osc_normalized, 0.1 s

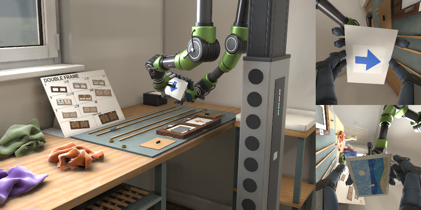R 358 -84 173, -4 95 31, -25 -31 92, 112, tips 0 -65 145, 12 64 147, -12 64 147. L 401 -75 190, 3 -95 -31, 26 31 -92, 95, tips 0 56 145, 12 -56 147, -12 -56 147. Base. Camera -673 1575 508, 57 -80 -21, -82 -58 0

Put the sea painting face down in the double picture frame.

[0.002, -0.037, -0.013, 0.000, 0.000, 0.000, -0.79, 0.000, 0.000, 0.000, 0.000, 0.000, 0.000, 0.000, 0.000, 0.000, 0.000, 0.000, 0.000, 0.000, 0.000, 0.000, -0.27, 0.000, 0.000, 0.000, 0.000, 0.000, 0.000, 0.000, 0.000, 0.000, 0.000, 0.000, 0.000]
